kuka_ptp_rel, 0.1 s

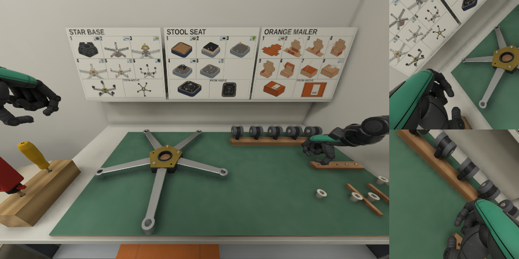R joints 95 81 -84 90 87 -58 2, 557 -461 57, -11 -2 -99, 99 12 -11, 11, tips 18 29 107, 17 65 108, 7 43 74, -10 40 66, -22 39 59. L joints 136 87 -88 113 96 -86 16, 459 360 287, 0 0 -100, -98 20 0, 10, tips 17 -29 107, 18 -65 107, 7 -43 74, -10 -40 66, -21 -39 59. Torso joints 170. Base. Head 0 20. Camera 193 0 432, 84 0 -54, 0 -100 0

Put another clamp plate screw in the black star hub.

R: PTP_REL {A1 -0.60, A2 0.08, A3 0.52, A4 -3.31, A5 0.60, A6 0.53, A7 -0.85}
R: GRIP(10.7)
L: GRIP(10.4)
